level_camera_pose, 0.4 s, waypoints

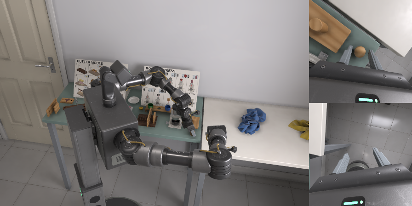R 379 1215 1002, 30 95 8, 26 -1 -97, 72. L 280 1345 1410, 37 93 7, 20 0 -98, 48. Base. Camera 1368, 1 61 79, 100 -1 0
R595804500530595508526499403072 L570836603537593507520500402048 B500500500

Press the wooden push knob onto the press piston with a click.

R595804500530595508526500403072 L570837603537593508520500402008 B500500499
